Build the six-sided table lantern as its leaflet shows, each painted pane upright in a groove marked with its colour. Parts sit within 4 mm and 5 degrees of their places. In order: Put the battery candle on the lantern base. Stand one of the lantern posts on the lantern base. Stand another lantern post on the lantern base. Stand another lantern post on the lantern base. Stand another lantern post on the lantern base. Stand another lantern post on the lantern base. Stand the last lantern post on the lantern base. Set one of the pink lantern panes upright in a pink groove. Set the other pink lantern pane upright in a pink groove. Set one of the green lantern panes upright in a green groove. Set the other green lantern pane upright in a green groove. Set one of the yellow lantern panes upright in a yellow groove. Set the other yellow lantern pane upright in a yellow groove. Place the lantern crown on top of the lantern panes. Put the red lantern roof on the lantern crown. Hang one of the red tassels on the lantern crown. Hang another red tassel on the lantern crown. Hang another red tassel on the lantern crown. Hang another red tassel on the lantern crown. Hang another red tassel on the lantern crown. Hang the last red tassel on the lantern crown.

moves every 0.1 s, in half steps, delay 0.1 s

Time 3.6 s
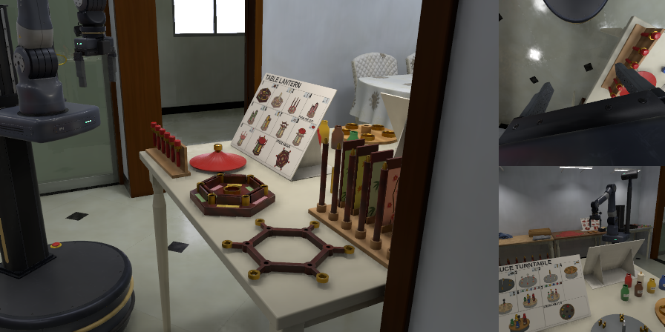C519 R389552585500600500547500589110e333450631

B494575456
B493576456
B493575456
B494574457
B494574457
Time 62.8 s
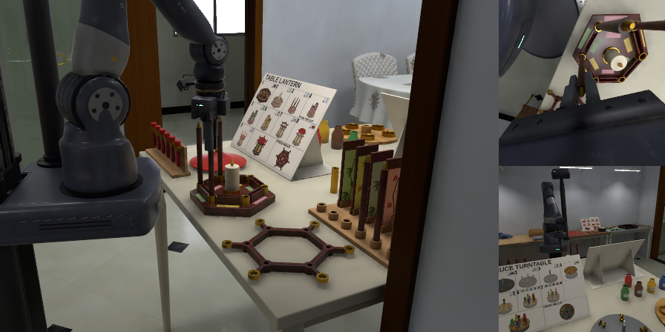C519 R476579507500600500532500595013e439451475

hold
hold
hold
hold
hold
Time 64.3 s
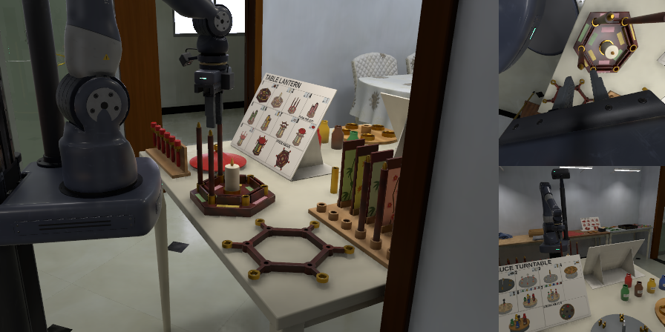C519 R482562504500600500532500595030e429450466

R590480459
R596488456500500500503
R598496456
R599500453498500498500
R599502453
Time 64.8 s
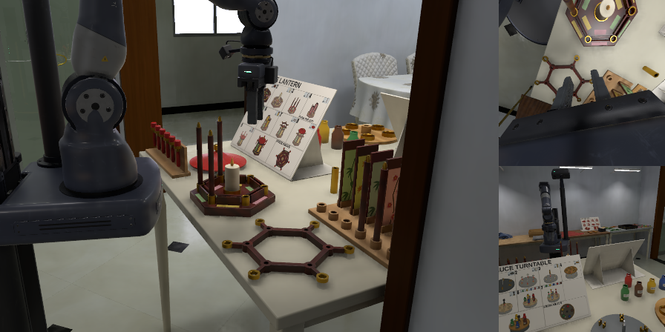C519 R508559493499600500532500595033e443452470

R598504456
R598508456
R598508456
R600510455
R598512456
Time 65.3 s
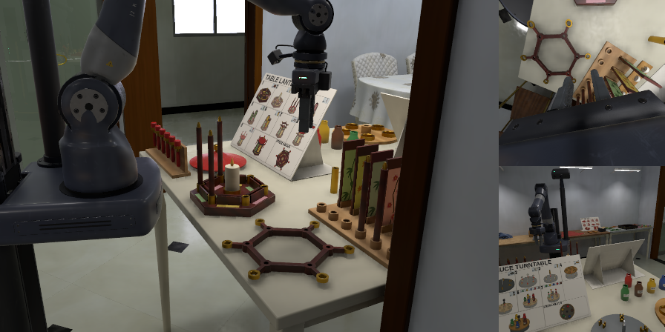C519 R535561481499600500532500595033e464459469

R596514456
R590514457
R579516463
R560516473
R540512483
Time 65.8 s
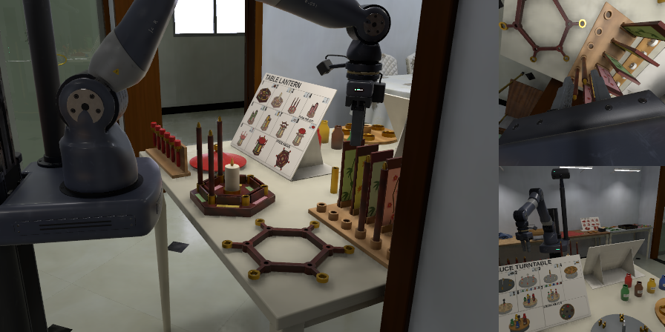C519 R558565471499600500532500595033e482470466

R522508488
R509504494
hold
hold
R498498498
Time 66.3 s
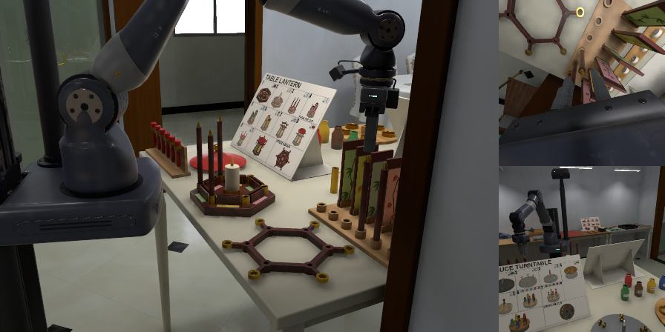C519 R561566470500600500532500595033e484472466

hold
hold
hold
R496498499
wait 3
R498506500
R498518500
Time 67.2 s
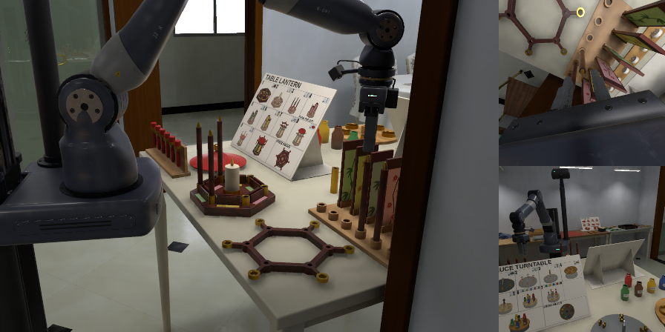C519 R561566469500600500532500595033e484472466

R500536500502500500500
R500548500
R500552500
R498548500
R498534498
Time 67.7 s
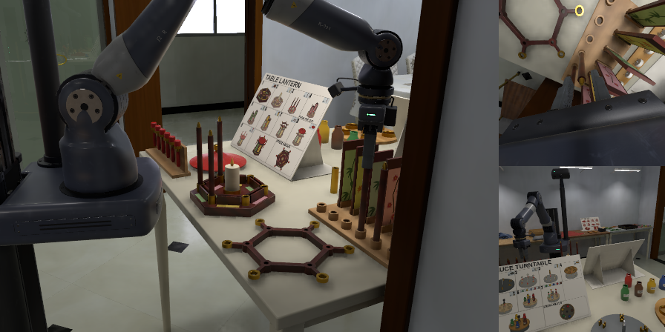C519 R561578470500600500532500595033e489476466

R498518498
R500506498
hold
R498498500
R498498500500500500474
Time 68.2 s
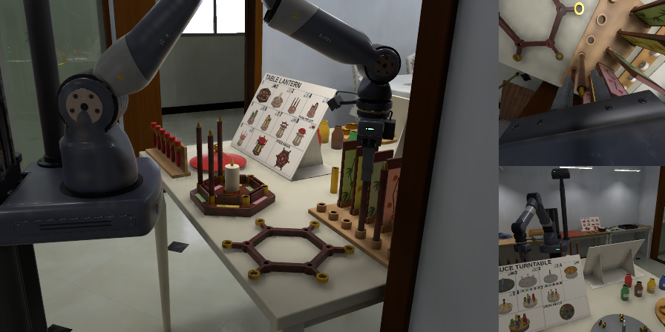C519 R561582470500600500532500595033e490477466

hold
hold
hold
hold
hold
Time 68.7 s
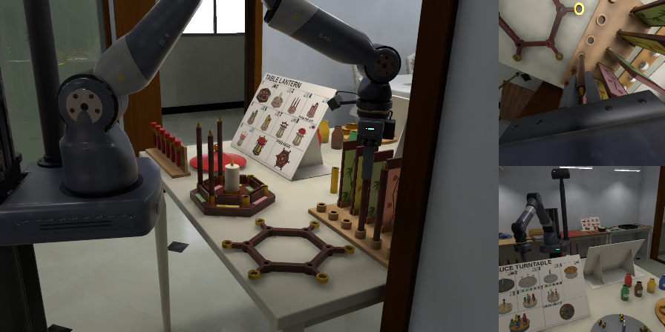C519 R561582470500600500532500595014e490477466

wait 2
R498486498
R498472498
R498456500
R494442503
R484424515
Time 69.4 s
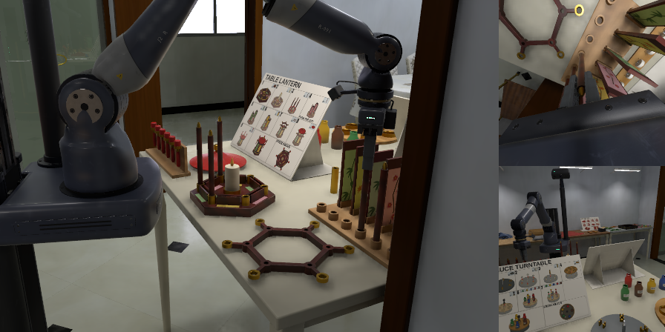C519 R561573470500600500532500595013e486474466

R472414527
R459418544
R448432558
R440446570
R436460575
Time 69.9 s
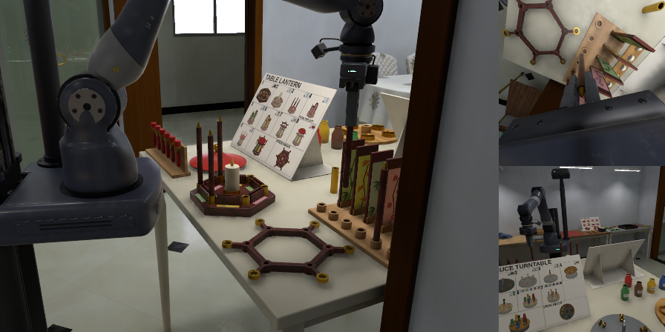C519 R551555481500600500532500595013e475465469

R433472577
R431480580
R431488580
R431494580
R431500580
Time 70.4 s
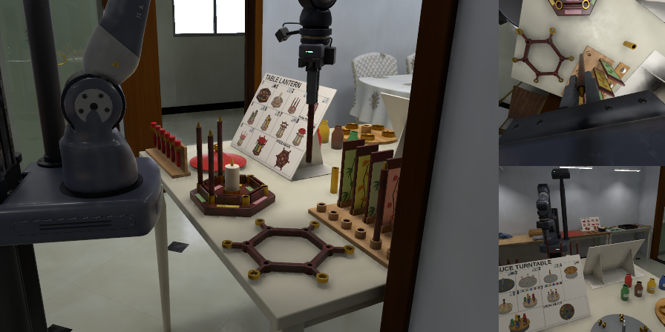C519 R533549503500600500532500595013e461458476

R431506580
R431512580
R431518580
R433526577
R436534575
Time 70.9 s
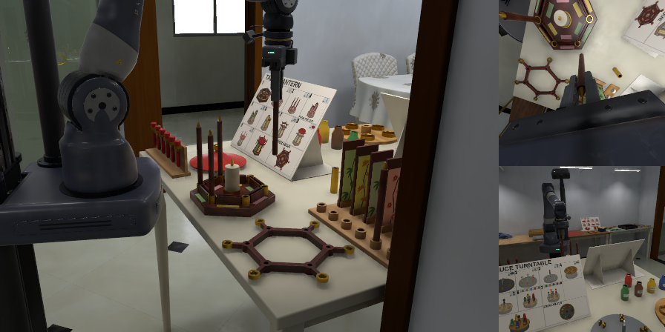C519 R514552525500600500532500595013e452456481

R441544568500500502500
R446552563
R463558541
R480556522
R491542508
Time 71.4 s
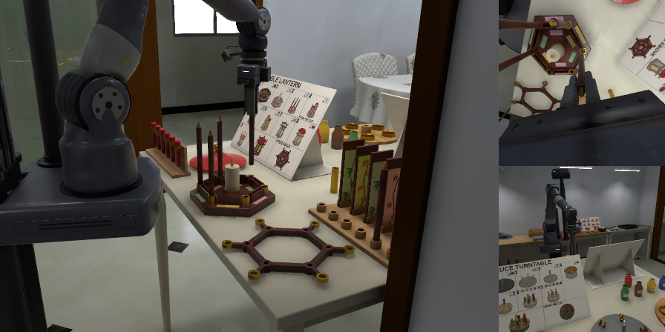C519 R501566541500600499532501595013e452458491

R498526500
R500510498
hold
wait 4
R501500496
hold
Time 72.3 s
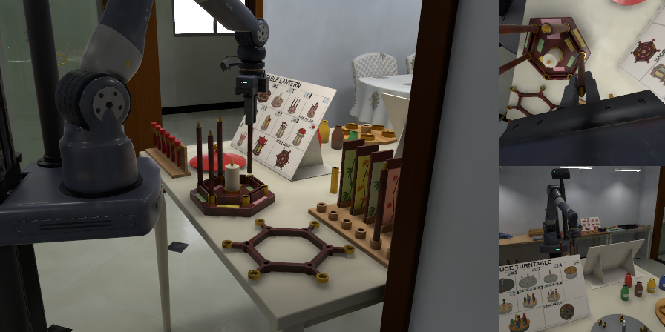C519 R500571542500600500532500595013e454460494

hold
R500498498
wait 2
R500502500
R500506502
R500508500
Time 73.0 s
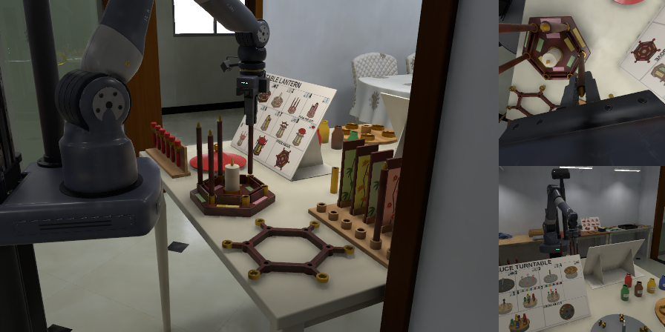C519 R501572542499600500532500595013e455461495

R500508498
R500508498
R500508498
R500508498
R500508498
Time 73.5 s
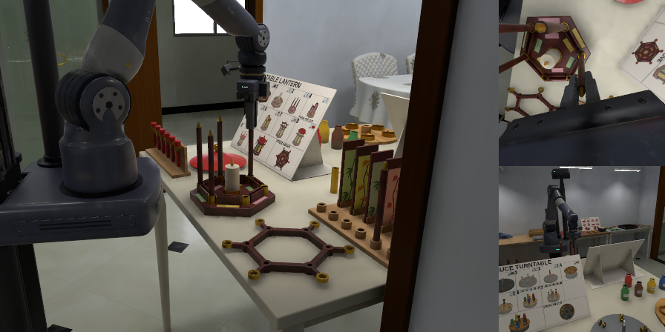C519 R501575542499600500532501595013e456461495

R500508498
R500508498
R500508498
R500508498
R500508498
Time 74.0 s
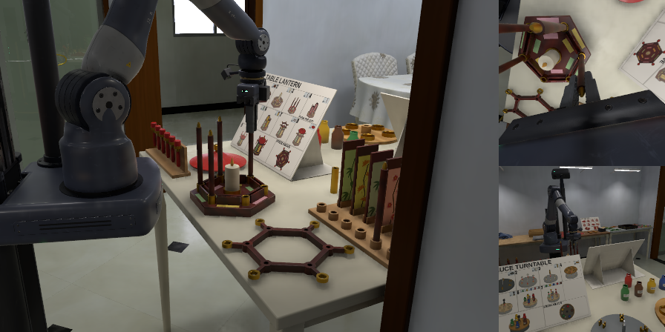C519 R501577542499600500532501595013e457462497

R500508498
hold
hold
hold
R500498498500500500517
hold
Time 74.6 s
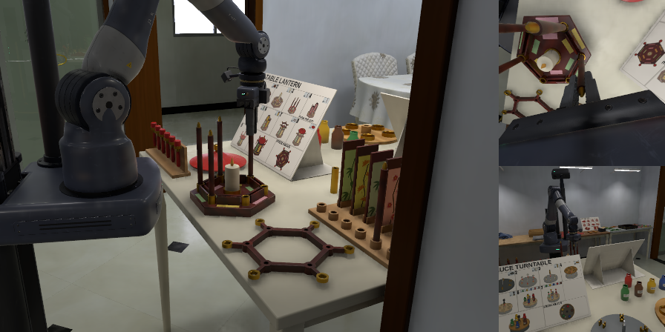C519 R501579542499600500532501595013e458463497

hold
hold
hold
hold
hold
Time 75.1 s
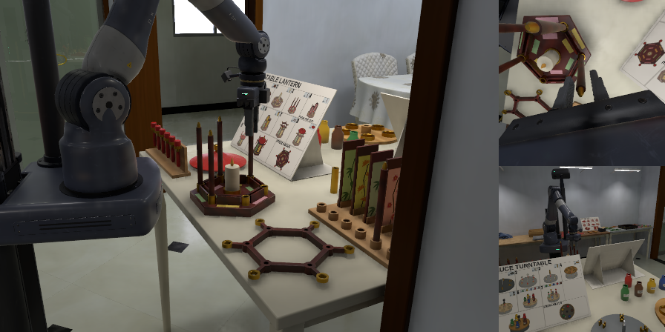C519 R501579542499600499532501595030e458463497

hold
hold
hold
hold
R498488498
R498472498
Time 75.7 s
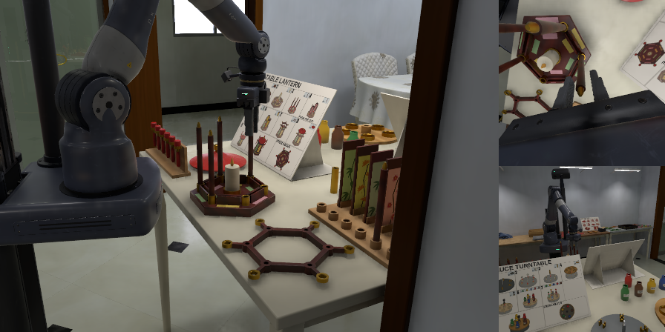C519 R501578542499600499532501595030e457462497

R500448498
R501434496
R508432486
R519440472
R537452448500500500500
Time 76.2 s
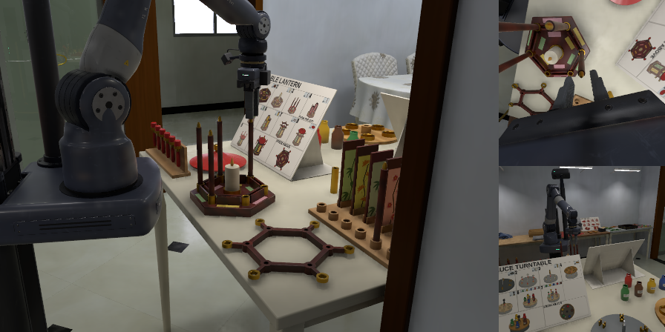C519 R502564541499600500532501595030e452458490

R554462427
R560476418
R563486413500500500503
R565492413
R567496412500500498500
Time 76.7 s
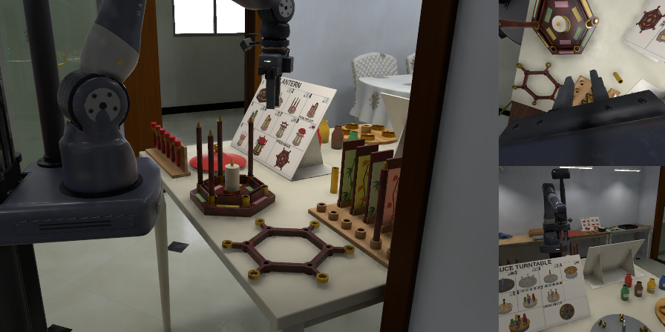C519 R518556521499600500532500595033e455457481

R567502412
R565504413
R565506413
R565508413
R565510413
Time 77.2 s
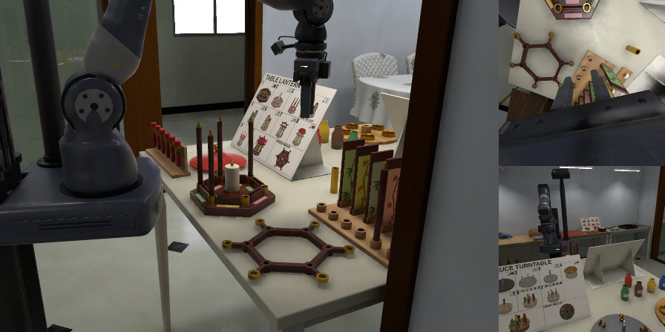C519 R536557497500600501532500595033e465460474

R564512415
R564514415
R565514413
R564516415
R561518420
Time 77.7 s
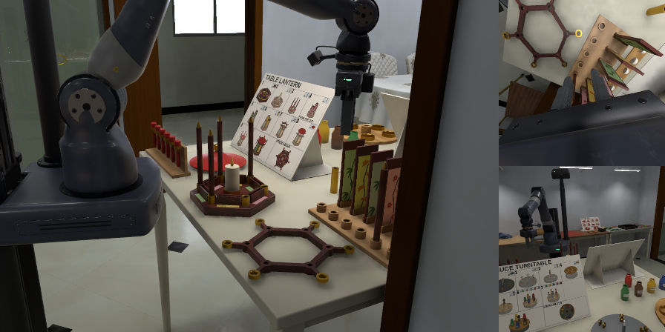C519 R555561474500600501532500595033e479468466

R553518431
R541516444
R526514463
R513510479
R504504491
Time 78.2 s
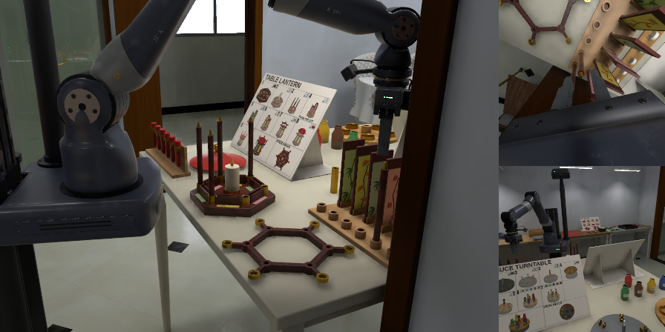C519 R566566459500600501532500595033e488475461

hold
hold
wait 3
R498498500
R496498503
hold
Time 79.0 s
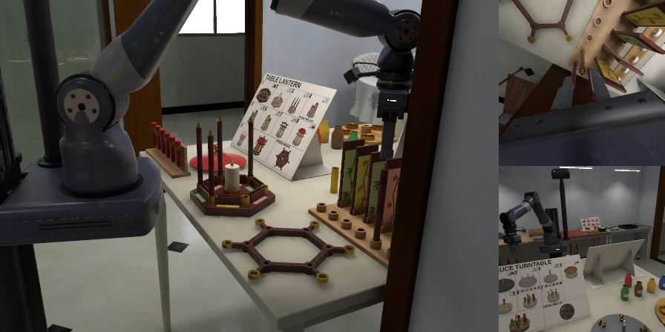C519 R567566459500600500532500595033e488475461

hold
hold
R498506498
R498518498
R500536498
R500550498
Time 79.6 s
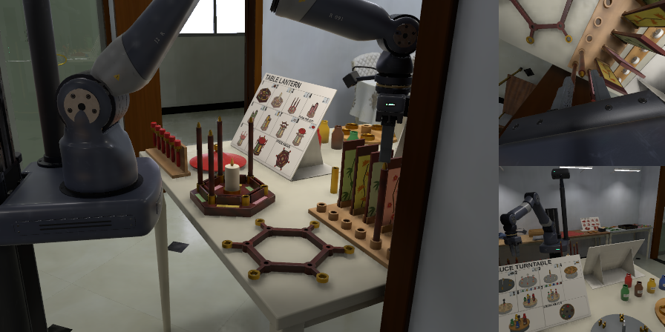C519 R567569459500600500532500595033e488476461

R500554498
R498546498
R498532500
R498520500
hold
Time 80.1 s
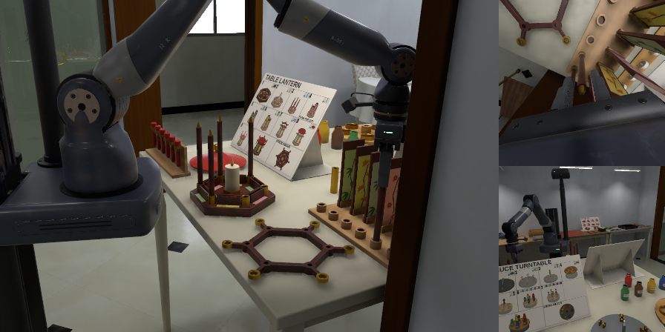C519 R567581459500600500532500595033e493480461

hold
hold
R498498498500500500474
hold
hold
hold
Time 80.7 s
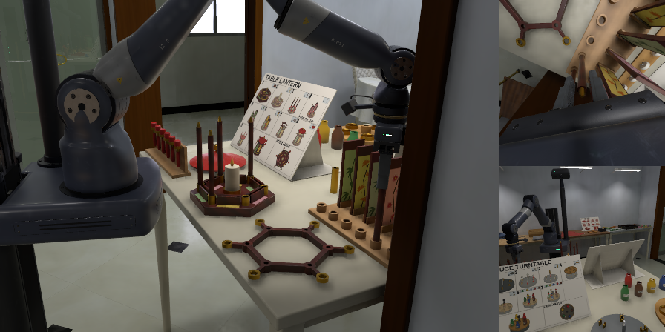C519 R567582458500600500532500595019e493481461

hold
hold
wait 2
R498486500
R498472500
R496456501
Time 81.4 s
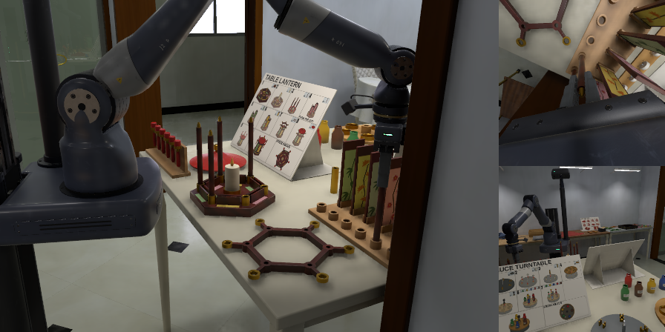C519 R567580459500600500532500595013e492480461

R492442503
R476426514
R458418526
R440424539
R427436548
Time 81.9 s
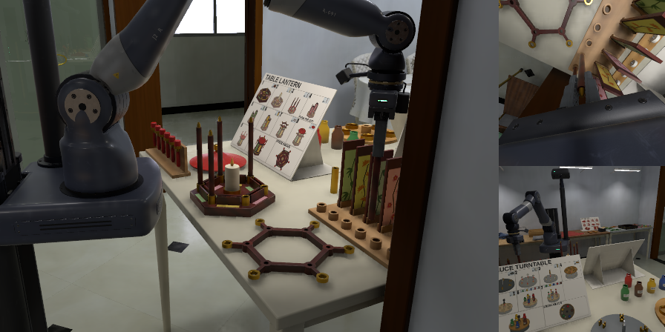C519 R560562463500600500532500595013e480468463

R420450553
R417460556
R413470559
R411478557
R409486559
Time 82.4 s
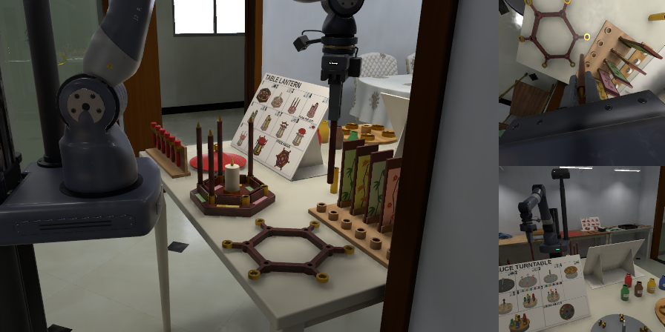C519 R538551478500600500532500595013e459456468

R410492561
R410500561
R413508559
R413520559
R417532556
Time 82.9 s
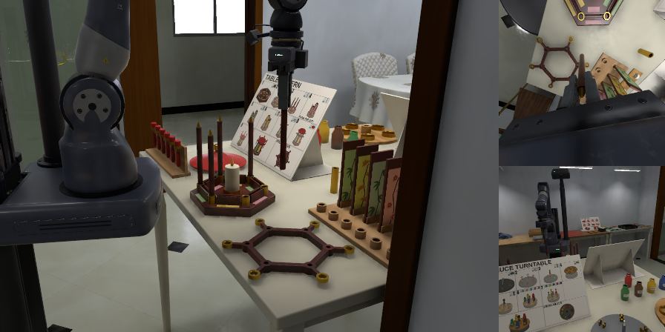C519 R514551494500600500532500595013e442451470

R426548550
R438562542
R460568528
R480562512
R492546503
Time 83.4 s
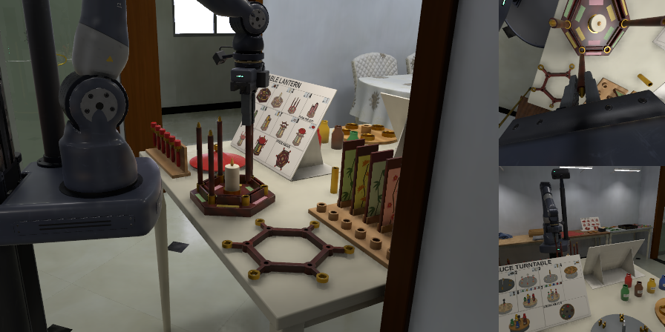C519 R498566505500600500532500595013e443452474

R498528500500500500500
R500512498
hold
hold
hold
hold
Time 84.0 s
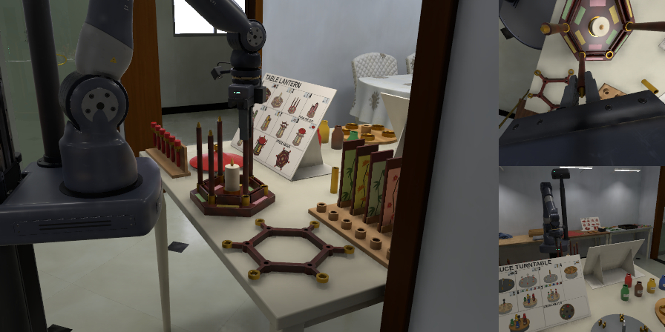C519 R497571506500600500532500595013e445453476

hold
R502500498
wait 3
R500500498
R498504498
R498508498
R500510500
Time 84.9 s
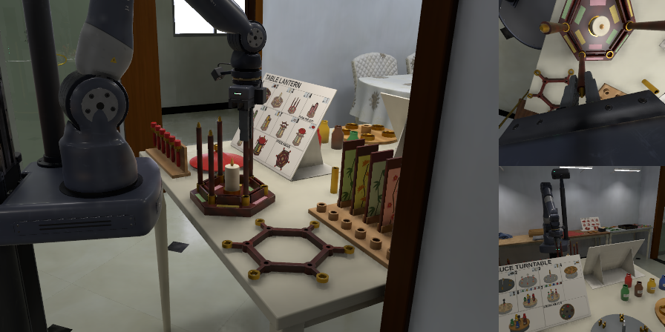C519 R497572505500600500532500595013e446453476

R500510500
R500510498
R500510498
R500510498
R500510498
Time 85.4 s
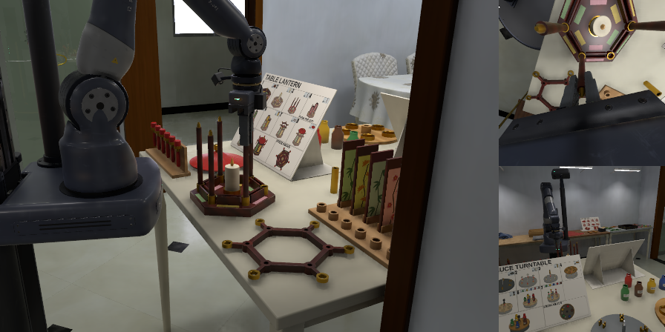C519 R497575506500600500532500595013e448454477

R500510498
R500512498
R500512498
R500508498
hold
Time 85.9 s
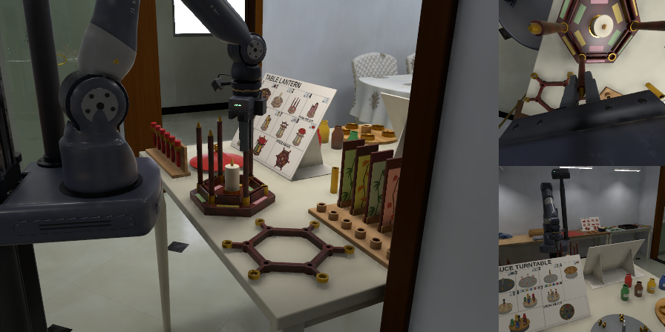C519 R497579505500600500532500595013e451455478

hold
hold
R500498500500500500517
hold
hold
hold
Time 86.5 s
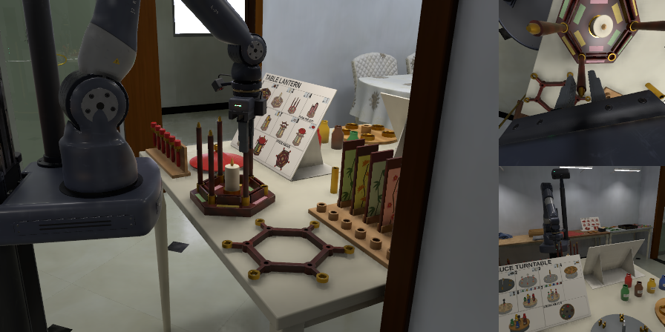C519 R497579506500600500532500595030e451455478

hold
hold
hold
hold
R500488498
R500472498
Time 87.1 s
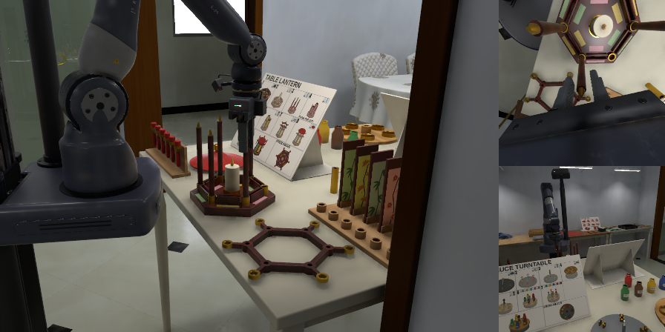C519 R497579506500600500532500595030e451455478

R498452498
R499438496
R508440490500496500500
R523450482500492500500
R546462463500486500500
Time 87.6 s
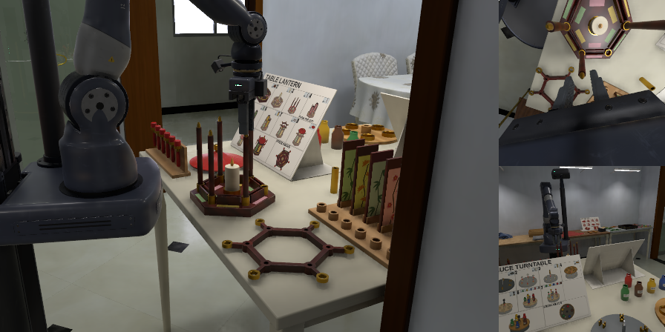C519 R499565504500600500530500595030e442452473

R565472445500480500500
R580482435500476500500
R585488432500474500503
R587494431498474500500
R585498430498474498504
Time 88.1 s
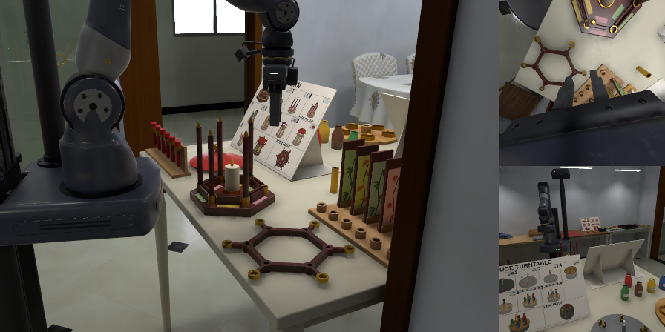C519 R519559489499600501510499599033e452454470

R585502430500474498500
R587506429500472498500
R585508432498472500500
R585508432498474500500
R587510431500474498500
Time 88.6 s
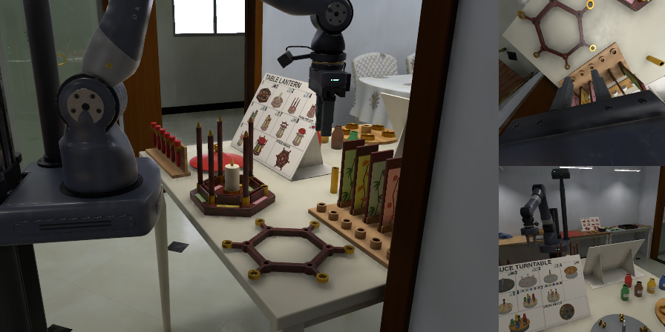C519 R542560470499600500484500599034e470462465

R583512432500474498500
R582514434500474498500
R580514437500476498500
R565514445500480498500
R549514458500484500500
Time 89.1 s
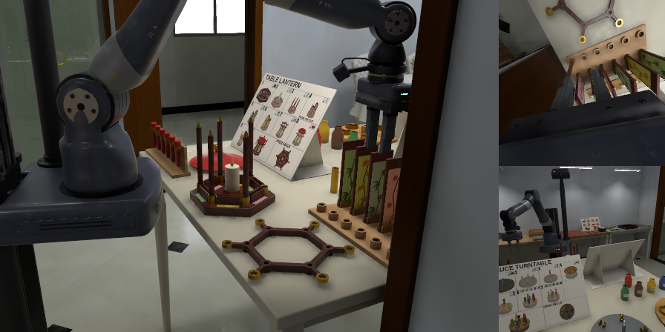C519 R565564453499600501462499592034e488475458

R533512472500488500500
R519508484500494498500
R507502493
hold
hold
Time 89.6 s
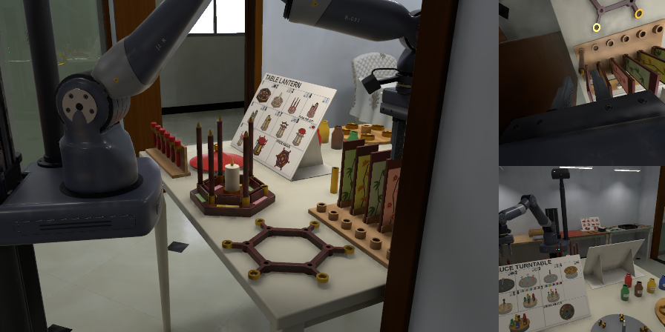C519 R572566447500600501455499589034e492480455

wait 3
R496498501
hold
R496498501
hold
hold
R498506500
R498518500
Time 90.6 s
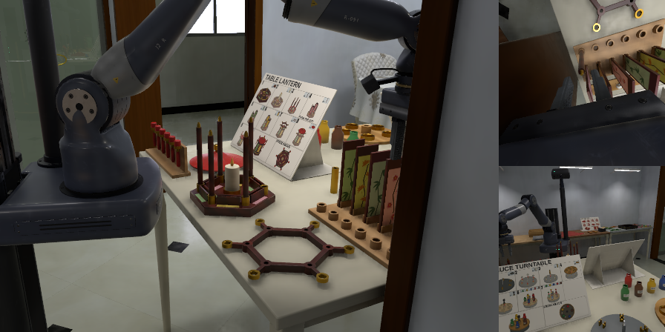C519 R572566447500600501455499589034e492480456

R500536500
R500550498498498500500
R498552498
R498546500
R498532500
